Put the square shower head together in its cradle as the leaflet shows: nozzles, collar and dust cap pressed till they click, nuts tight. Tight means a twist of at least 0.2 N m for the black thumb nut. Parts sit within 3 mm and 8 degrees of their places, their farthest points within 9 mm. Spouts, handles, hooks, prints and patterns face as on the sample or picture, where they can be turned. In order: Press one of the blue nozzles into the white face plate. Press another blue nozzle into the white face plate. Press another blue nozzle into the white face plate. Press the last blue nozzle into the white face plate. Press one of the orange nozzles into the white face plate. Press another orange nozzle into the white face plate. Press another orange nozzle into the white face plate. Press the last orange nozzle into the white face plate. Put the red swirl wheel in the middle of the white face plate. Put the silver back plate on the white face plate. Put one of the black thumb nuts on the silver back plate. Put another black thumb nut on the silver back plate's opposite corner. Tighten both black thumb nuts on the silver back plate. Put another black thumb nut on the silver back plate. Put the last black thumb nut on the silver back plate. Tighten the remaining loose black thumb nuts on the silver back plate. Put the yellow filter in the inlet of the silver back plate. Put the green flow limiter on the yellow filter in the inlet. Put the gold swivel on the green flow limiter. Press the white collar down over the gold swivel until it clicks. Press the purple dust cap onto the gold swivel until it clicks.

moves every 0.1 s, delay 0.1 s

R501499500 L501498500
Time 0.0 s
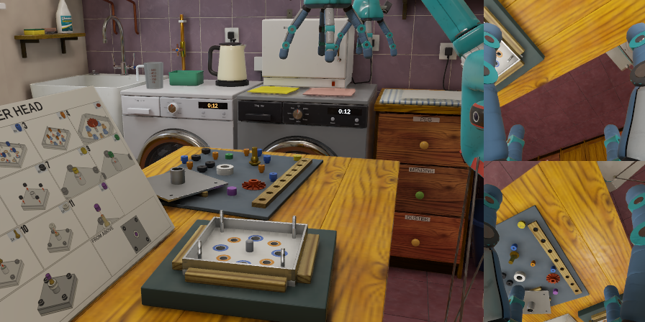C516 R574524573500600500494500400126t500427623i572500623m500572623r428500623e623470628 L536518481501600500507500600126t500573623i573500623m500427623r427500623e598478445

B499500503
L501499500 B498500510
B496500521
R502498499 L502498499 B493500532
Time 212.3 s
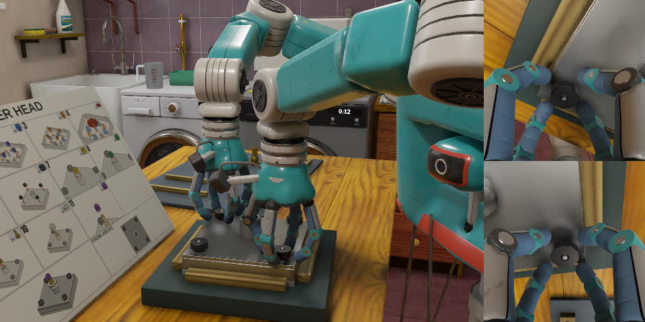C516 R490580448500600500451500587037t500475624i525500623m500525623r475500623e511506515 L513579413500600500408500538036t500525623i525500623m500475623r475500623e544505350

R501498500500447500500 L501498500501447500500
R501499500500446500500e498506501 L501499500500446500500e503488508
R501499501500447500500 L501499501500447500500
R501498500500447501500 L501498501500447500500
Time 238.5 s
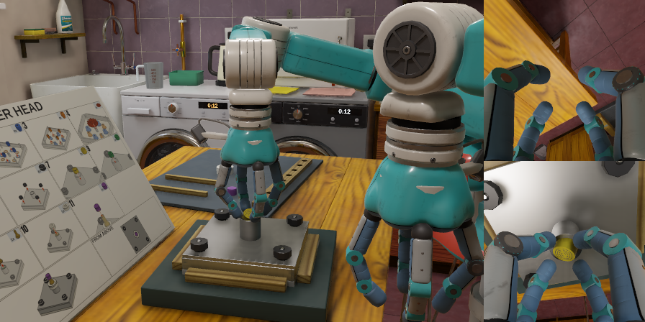C516 R501572429500600500595500530026t500481623i519500623m500520623r480500623e509514502 L535561352500600500598500479038t500526623i526500623m500474623r474500623e589512303

Ri499500499m500496500r504500500
Rt500501499i496500498m500498499r502500499
Rt500504497i490500495m500493496r507500496
Rt500508495i484500492m500487493r512500493
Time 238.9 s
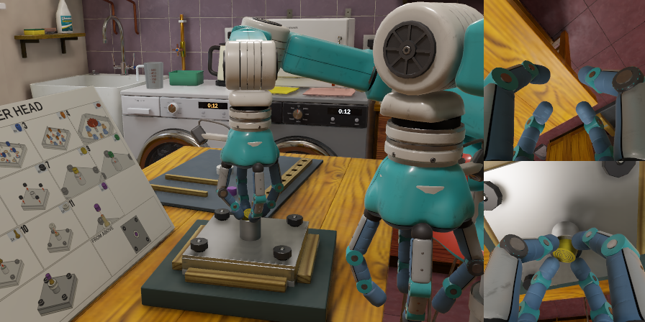C516 R501573429500600500595500530020t500484623i518500623m500518623r484500623e509514502 L535561352500600500598500479038t500526623i526500623m500474623r474500623e589512303

R501497500t500509495i481500491m500485492r515500492
R501495501t500504498i486500494m500490495r510500495
R501494501t500504499m500489495r511500495
Rt500503499i491500496m500493497r507500497
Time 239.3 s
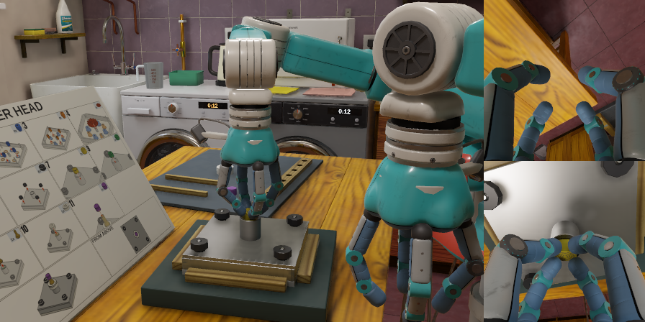C516 R501572429500600500595500530014t500487621i513500622m500514621r487500621e509514502 L535561352500600500598500479038t500526623i526500623m500474623r474500623e589512303

Ri493500496m500494497r508500496
Rt500501500i498500499m500499500r499500500
Rt500502499i497500499m500499500r497500502
R501497500m500501501
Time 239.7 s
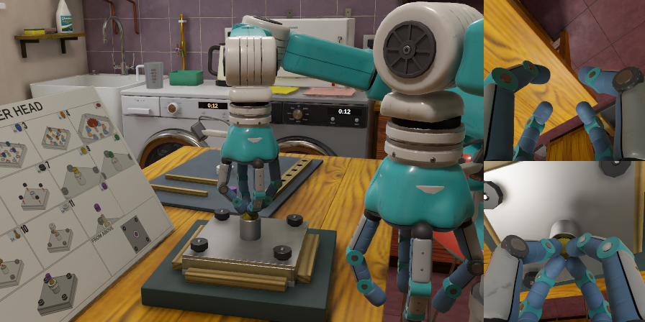C516 R501571430500600500595500530009t500488621i511500621m500511619r491500619e509514502 L535561352500600500598500479038t500526623i526500623m500474623r474500623e589512303

R501495500r501500500
R501493500t500502499i497499499m500499500
R501492500t500502500i498499500
R500492500i496500498m500497499r502500499
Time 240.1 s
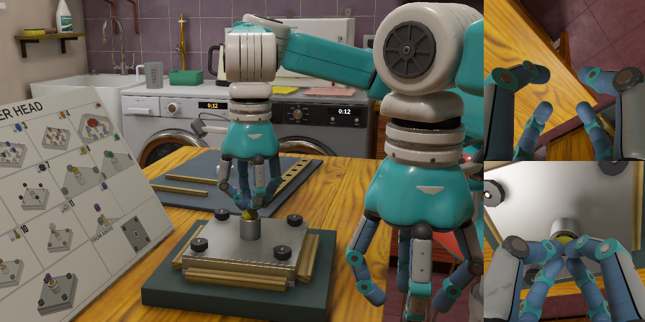C516 R502569430500600500595500530008t500490620i509500620m500511620r491500620e509513502 L535561352500600500598500479038t500526623i526500623m500474623r474500623e589512303

R500493500t500495503i506500503m500504503r494500503
hold
hold
hold
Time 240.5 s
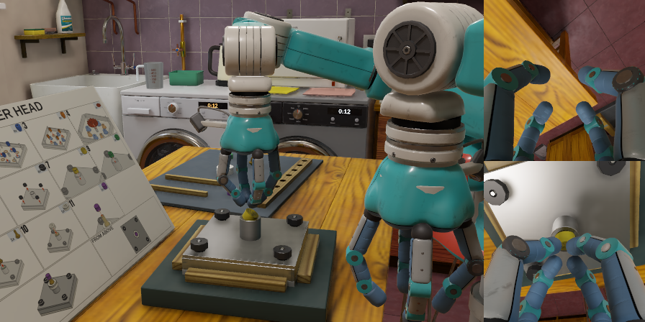C516 R501568429500600500595500530014t500486622i513500623m500513622r487500622e509512502 L535561352500600500598500479038t500526623i526500623m500474623r474500623e589512303

hold
Rt500495502i508500503m500506502r493500503
Rt500481505i528500506m500521506r476500506
Rt500464506i557500500m500537506r446500501
Rt500456501i569500486m500544501r432500488
